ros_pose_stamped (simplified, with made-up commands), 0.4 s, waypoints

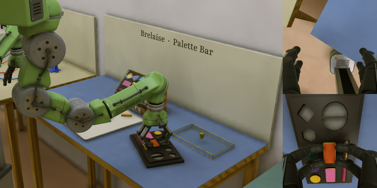R 348 -487 27, 0 0 -100, -53 85 0, 21, tips 18 -19 130, 18 18 130, -18 18 130, -18 -19 131. L 587 243 107, 0 0 -100, 0 -100 0, 126, tips 18 74 147, 18 -74 147, -18 -74 147, -18 74 147. Base. Camera -905 -784 772, 89 25 -38, 27 -96 1
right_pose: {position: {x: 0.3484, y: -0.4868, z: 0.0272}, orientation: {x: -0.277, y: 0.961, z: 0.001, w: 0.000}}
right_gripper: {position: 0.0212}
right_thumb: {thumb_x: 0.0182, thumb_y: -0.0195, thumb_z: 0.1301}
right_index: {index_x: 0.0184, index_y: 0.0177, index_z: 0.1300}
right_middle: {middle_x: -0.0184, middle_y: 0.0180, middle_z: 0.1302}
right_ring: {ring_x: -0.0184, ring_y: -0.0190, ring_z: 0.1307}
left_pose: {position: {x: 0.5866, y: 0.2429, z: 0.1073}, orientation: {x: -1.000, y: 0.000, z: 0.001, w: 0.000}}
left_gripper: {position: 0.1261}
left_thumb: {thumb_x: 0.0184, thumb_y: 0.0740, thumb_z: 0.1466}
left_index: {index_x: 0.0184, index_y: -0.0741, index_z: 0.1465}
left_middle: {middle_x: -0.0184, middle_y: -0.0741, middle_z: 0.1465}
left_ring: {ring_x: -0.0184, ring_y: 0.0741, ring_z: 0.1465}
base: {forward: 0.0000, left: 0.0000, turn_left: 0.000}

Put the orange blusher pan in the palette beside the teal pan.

right_pose: {position: {x: 0.3481, y: -0.4868, z: 0.0204}, orientation: {x: -0.277, y: 0.961, z: 0.001, w: 0.001}}
right_gripper: {position: 0.0065}
right_thumb: {thumb_x: 0.0181, thumb_y: -0.0165, thumb_z: 0.1281}
right_index: {index_x: 0.0184, index_y: 0.0117, index_z: 0.1269}
right_middle: {middle_x: -0.0184, middle_y: 0.0120, middle_z: 0.1272}
right_ring: {ring_x: -0.0184, ring_y: -0.0120, ring_z: 0.1277}
left_pose: {position: {x: 0.5865, y: 0.2431, z: 0.1073}, orientation: {x: -1.000, y: 0.000, z: 0.000, w: 0.000}}
base: {forward: -0.0001, left: 0.0002, turn_left: 0.000}
